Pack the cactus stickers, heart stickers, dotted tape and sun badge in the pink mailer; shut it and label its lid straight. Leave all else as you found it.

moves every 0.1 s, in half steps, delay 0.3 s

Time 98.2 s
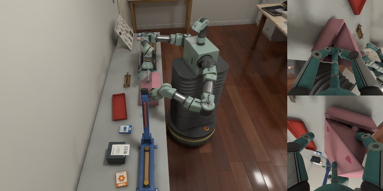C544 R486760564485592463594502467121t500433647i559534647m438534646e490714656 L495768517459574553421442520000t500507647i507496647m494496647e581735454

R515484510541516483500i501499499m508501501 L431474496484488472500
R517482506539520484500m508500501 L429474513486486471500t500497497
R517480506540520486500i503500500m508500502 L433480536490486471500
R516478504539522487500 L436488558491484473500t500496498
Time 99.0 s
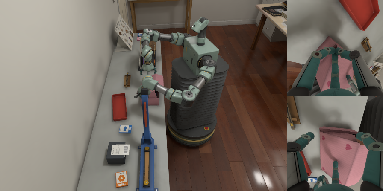C544 R490756568500599513588506453118t500433647i559534647m443535647e494695632 L474765518478591534407470521000t500507647i507496646m494496647e552725467

Li496503498
Rm499500500 L504496502500500500500
Rm498501500
Rm497501500
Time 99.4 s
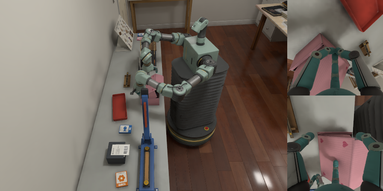C544 R492754567508596526584508446116t500433647i558534647m446534647e498691622 L469767528485594531403480515000t500507647i507496647m494496647e540722478

hold
Rm497501499
Rm497502499
R500500504m497502499 Lm505502497
Rm497502499
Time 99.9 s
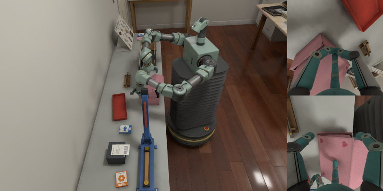C544 R492754567508596526584508446117t500433647i558534647m444533647e498691622 L469767528486594531403480515000t500507647i507496647m494496647e540722478

hold
hold
R511492496511516498500 L493508543499496491500
R522486490518532499500 L483516586496494481500
R532486484516544504500 L481524619495494475500
